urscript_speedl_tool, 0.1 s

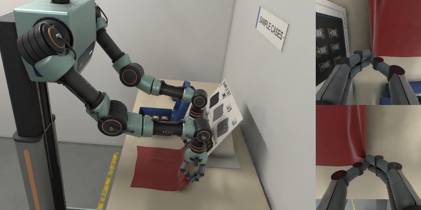R 176 788 869, -4 100 6, 100 5 -7, 0, tips 0 -8 145, 12 3 146, -12 5 147. L 186 789 1101, -12 99 -6, -99 -11 6, 0, tips 0 7 146, 12 -3 147, -12 -3 147. Base. Camera 845, 3 47 88, 100 -5 0

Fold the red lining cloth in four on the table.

speedl(in_tool([0.001, -0.003, -0.006, 0.00, 0.00, 0.00]), a=5) # right
rq_move(255) # right
set_thumb([0.000, 0.000, 0.000]) # right
set_index([0.000, 0.000, 0.000]) # right
set_middle([0.000, 0.000, 0.000]) # right
speedl(in_tool([-0.001, -0.001, -0.008, 0.00, 0.00, 0.00]), a=5) # left
rq_move(255) # left
set_thumb([0.000, 0.000, 0.000]) # left
set_index([0.000, 0.000, 0.000]) # left
set_middle([0.000, 0.000, 0.000]) # left
set_base([0.000, 0.000, 0.00])
